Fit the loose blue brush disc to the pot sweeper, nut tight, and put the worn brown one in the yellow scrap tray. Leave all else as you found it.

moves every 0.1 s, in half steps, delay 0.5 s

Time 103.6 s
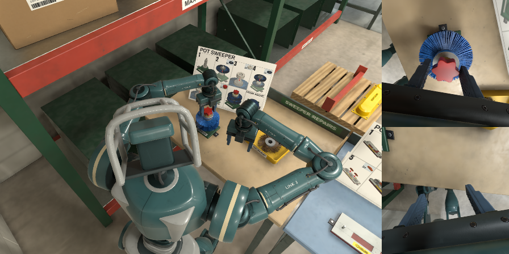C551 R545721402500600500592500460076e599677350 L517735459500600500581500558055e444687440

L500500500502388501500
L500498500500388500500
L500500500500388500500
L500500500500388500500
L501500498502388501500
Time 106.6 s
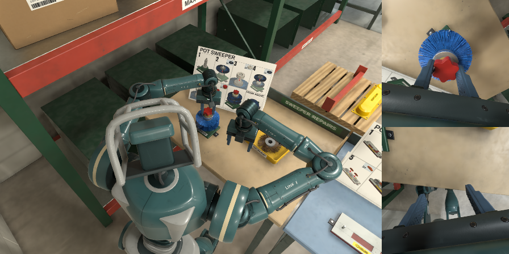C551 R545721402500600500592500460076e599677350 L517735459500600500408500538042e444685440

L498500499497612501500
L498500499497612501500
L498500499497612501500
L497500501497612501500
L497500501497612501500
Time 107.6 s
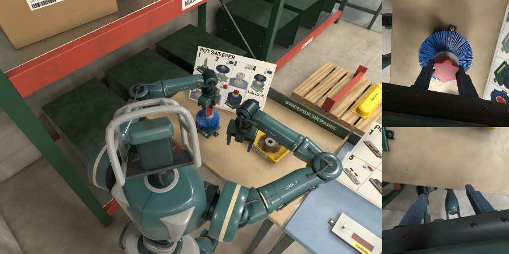C551 R545721402500600500592500460076e599677350 L517735459501600501579499562042e444686440

L499500502499612502500
L499500502499608502500
L500500500499588502500
L500500500499564502500
L500500500500536500500
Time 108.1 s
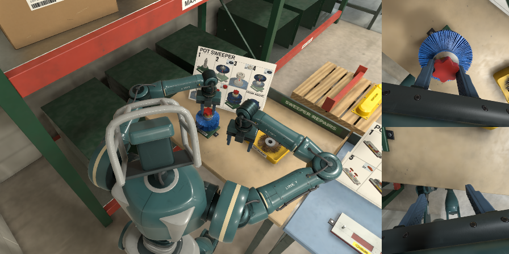C551 R545721402500600500592500460076e599677350 L517735459501600500593500463042e443687440

hold
hold
L500500500500496500515
L500500500500486500513
L500500500500460500500
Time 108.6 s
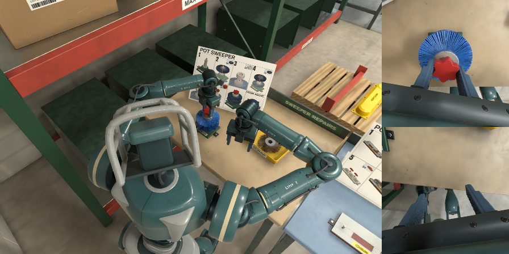C551 R545721402500600500592500460076e599677350 L517735459500600500547500412042e444687440

L500500500500432500500
L500500500500410500500
L500500500502396501500
L500500500501390503500
L500500500500388500500
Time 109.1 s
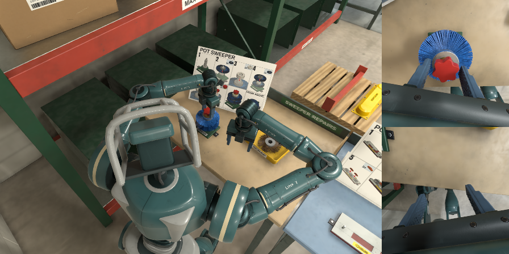C551 R545721402500600500592500460076e599677350 L517735459500600500558500419055e444687440

L500500500500388500500
L498500499500388500500
L500500500500390500500
L500500500500390500500
L500500500500388500500
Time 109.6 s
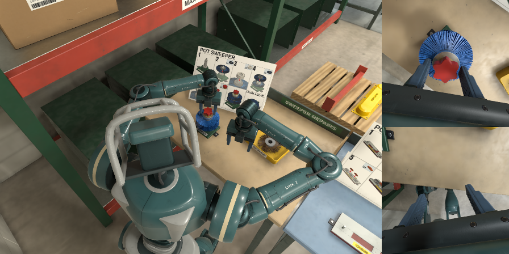C551 R545721402500600500592500460076e599677350 L517735459500600500600500500055e444687440

L500500500502388501500
L500500500502388501500e500492500
L500500500500388500500
L500500500500388500500
L500500500500388500500
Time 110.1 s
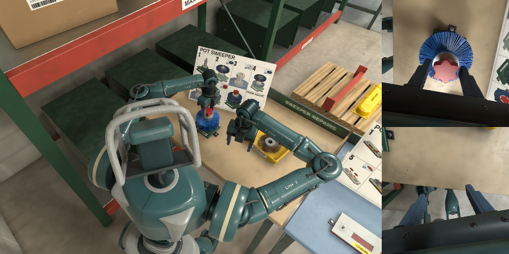C551 R545721402500600500592500460076e599677350 L517735459500600499551500586055e444687440

L500500500502388501500
L500500500502390501500
L501500498500390500500
L501500498500388500500
L500500500500388500500
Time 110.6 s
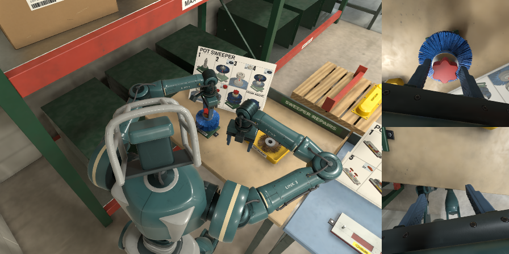C551 R545721402500600500592500460076e600677350 L517735459500600499451501587055e444686440

L500500500500388500500
L499500502500388500500
L499500502501392503500
L500500500499408502500
L501500498500428500500
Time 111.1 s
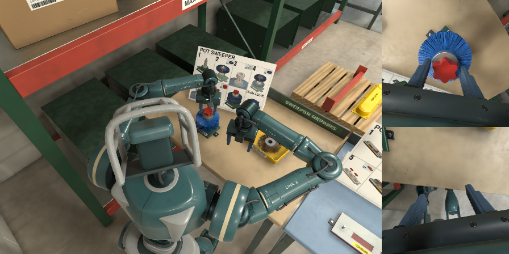C551 R545721402500600500592500460076e599677350 L517735459501600500400501502055e443685440

L500500500500452500500
L500498500500470500500
L500500500500486500500
L500500500
hold
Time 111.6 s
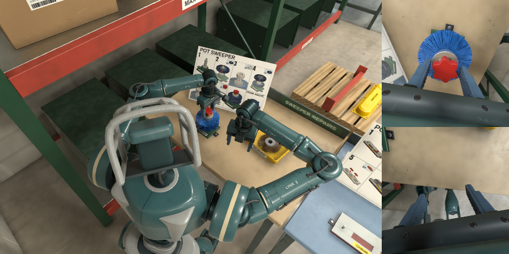C551 R545721402500600500592500460076e599677350 L517735459500600500436500423055e443685440

L500500500500500500476
hold
hold
hold
hold
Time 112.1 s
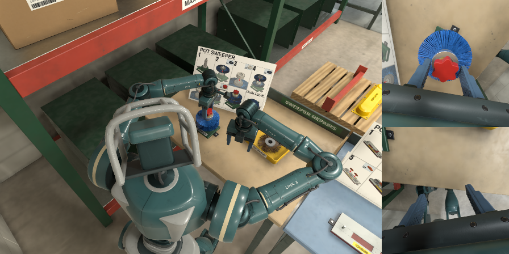C551 R545721402500600500592500460076e599677350 L517735459500600500447500415055e443685440

hold
L500500500500512500500
L500500500500528500500
L500500500500554500500
L501500498500578500500
L501500498500596500500
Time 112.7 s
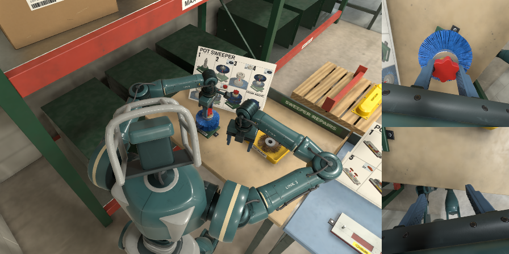C551 R545721402500600500592500460076e600677350 L517735459500600500447500415042e443685440

L499500497500604500500
L499500497500606500500
L499500497498608499500
L499500497498608499500
L498500499498608499500
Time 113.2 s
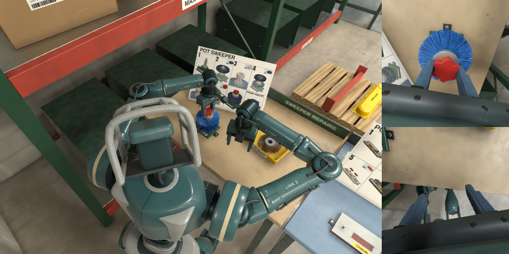C551 R545721402500600500592500460076e599677350 L517735459500600500410500457042e444685440

L498500499498608499500
L498500499497608501500
L498500499497608501500
L498500499497608501500
L497500498497608501500
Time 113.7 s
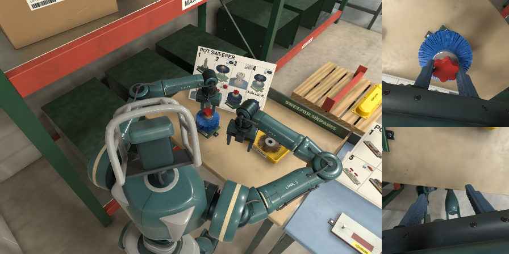C551 R545721402500600500592500460076e599677350 L517735459500600500415500553042e444686440

L497500498497608501500
L498500499497608501500
L497500501497608501500
L497500501497608501500
L497500501499608502500
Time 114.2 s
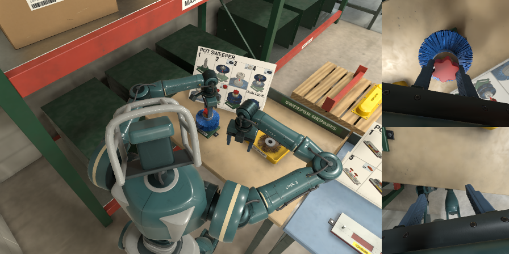C551 R545721402500600500592500460076e599677350 L517735459500600501499499600042e444686440

L497500501499608502500
L497500501499608502500
L497500501499608502500
L497500501499606502500
L499500502499592502500
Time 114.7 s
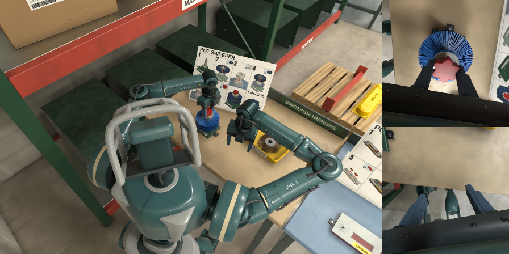C551 R545721402500600500592500460076e599677350 L517735459501600501584499554042e444687440

L499500502499576502500
L499500502499560502500
L499500502499546502500
L499500502499536502500
L499500502499532502500
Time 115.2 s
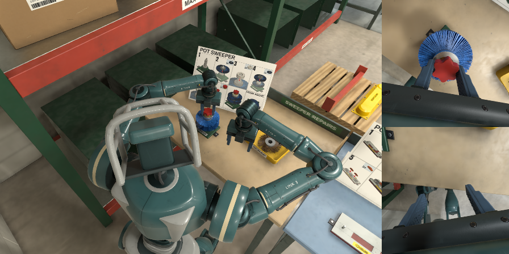C551 R545721402500600500592500460076e599677350 L517735459501600500593500462042e443687440

L500500500499528502500
L500500500499526502500
L500500500499524502500
L500500500499524502500
L500500500499518502500
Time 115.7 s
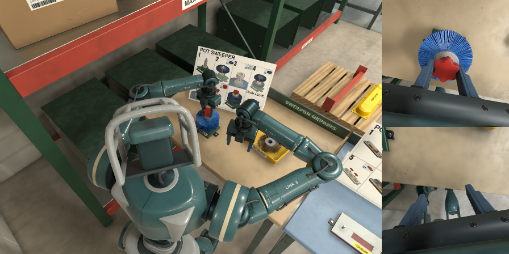C551 R545721402500600500592500460076e599677350 L517735459501600500569500428042e444687440

L500500500499514502500
L500500500499510502500
L500500500499510502500
L500500500499510502500
L500500500499512502500
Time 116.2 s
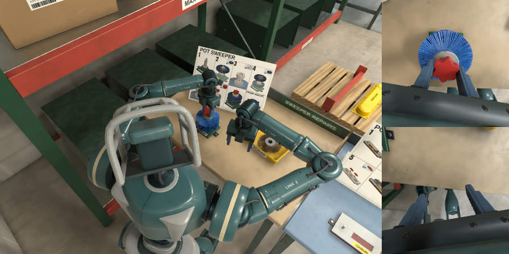C551 R545721402500600500592500460076e599677350 L517735459501600500554500416042e444687440

L500500500500512500500
L500500500500512500500
L500500500500512500500
L500500500500512500500
L500500500500498500500
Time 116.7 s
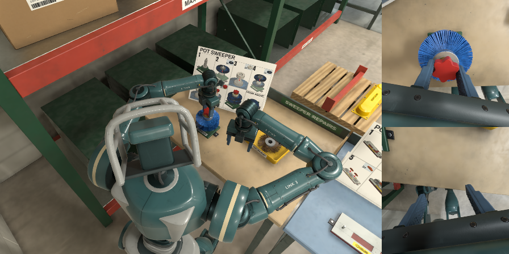C551 R545721402500600500592500460076e599677350 L517735459500600500548500412042e444687440

hold
hold
hold
hold
L500500500500498500528
